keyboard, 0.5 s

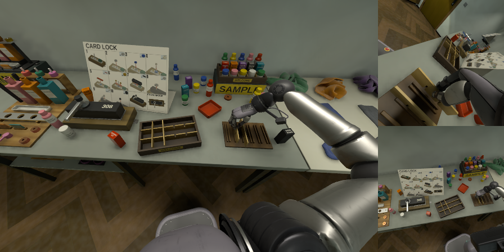R 200 432 339, 0 100 0, -100 0 5, 0, tips 13 33 104, 18 43 105, 5 43 104, -8 32 49. Base. Head -13 52. Camera 493, 0 78 62, 100 0 0

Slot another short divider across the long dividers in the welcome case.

> a109 r21 s2 q5
